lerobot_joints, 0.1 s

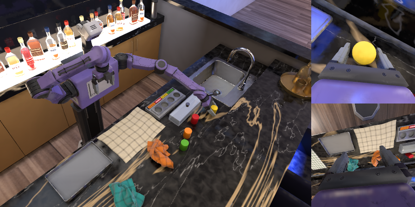R joints 153 34 78 93 88 144 -172, 340 -116 435, 0 0 -100, 0 100 0, 94. L joints 88 44 66 38 83 32 16, 757 559 31, 70 26 -67, 34 -94 0, 75. Torso joints 801. Base. Camera 1069 -627 1261, -40 55 -73, 75 66 8
{"right_j1.pos": 153.1, "right_j2.pos": 33.8, "right_j3.pos": 78.4, "right_j4.pos": 93.0, "right_j5.pos": 87.7, "right_j6.pos": 143.7, "right_j7.pos": -172.4, "right_grip.pos": 100, "left_j1.pos": 88.0, "left_j2.pos": 44.2, "left_j3.pos": 66.1, "left_j4.pos": 38.0, "left_j5.pos": 83.1, "left_j6.pos": 31.6, "left_j7.pos": 16.0, "left_grip.pos": 80, "t1.pos": 800.7, "forward.pos": 0.0, "left.pos": 0.0, "turn_left.pos": 0.0}

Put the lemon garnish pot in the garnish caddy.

{"right_j1.pos": 153.0, "right_j2.pos": 33.7, "right_j3.pos": 78.4, "right_j4.pos": 93.0, "right_j5.pos": 87.7, "right_j6.pos": 143.7, "right_j7.pos": -172.5, "right_grip.pos": 100, "left_j1.pos": 88.1, "left_j2.pos": 44.1, "left_j3.pos": 65.9, "left_j4.pos": 37.8, "left_j5.pos": 82.8, "left_j6.pos": 31.6, "left_j7.pos": 16.6, "left_grip.pos": 80, "t1.pos": 800.7, "forward.pos": 0.1, "left.pos": 0.0, "turn_left.pos": 0.0}
